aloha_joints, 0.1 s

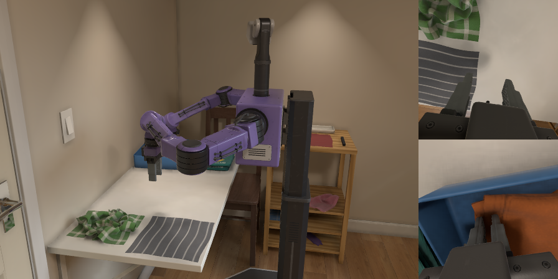R joints 86 52 76 94 -69 -86 -27, 524 -261 810, 0 0 -100, 100 8 0, 14. L joints 80 67 102 122 50 116 -163, 426 243 943, 0 0 -100, 0 -100 0, 51. Torso joints 729. Base. Camera -61 1535 1526, 20 -93 -31, -98 -21 0
[1.404, 1.161, 1.774, 2.133, 0.866, 2.022, -2.851, 0.54, 1.493, 0.904, 1.320, 1.634, -1.206, -1.497, -0.473, 0.15, 0.729, 0.000, 0.000, 0.000]

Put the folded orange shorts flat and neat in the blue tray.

[1.404, 1.161, 1.774, 2.132, 0.866, 2.023, -2.852, 0.54, 1.488, 0.894, 1.316, 1.628, -1.212, -1.486, -0.472, 0.15, 0.729, 0.000, 0.000, 0.000]
